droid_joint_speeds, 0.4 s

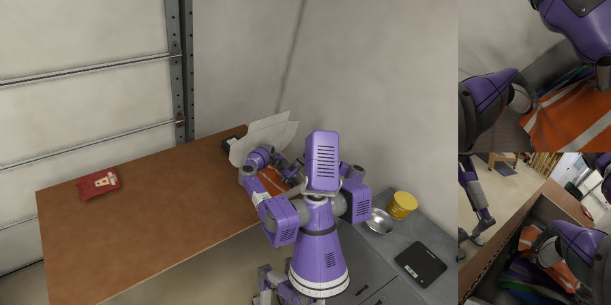R joints 87 52 -67 104 102 -71 -58, 437 -125 75, 0 0 -100, -21 98 0, 0, tips 16 43 122, 22 58 125, 4 57 124, -13 53 122. L joints 108 7 -92 60 102 -49 -32, 578 -115 74, 0 0 -100, -21 98 0, 0, tips 16 -49 121, 19 -58 125, 4 -51 123, -13 -51 121. Torso joints 408. Base. Camera -447 664 1390, 66 -28 -70, -31 -95 8

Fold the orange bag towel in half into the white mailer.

[-0.02, 0.01, 0.01, -0.02, 0.02, 0.00, -0.06, 0.91, -0.004, -0.066, 0.020, 0.001, 0.049, 0.011, -0.001, 0.034, 0.006, 0.000, 0.033, 0.000, -0.01, -0.02, 0.00, -0.03, 0.00, 0.00, -0.01, 1.00, -0.010, 0.098, 0.047, 0.002, -0.063, 0.024, -0.002, -0.042, 0.012, 0.000, -0.028, 0.000, 0.000, 0.000, 0.000, 0.000]
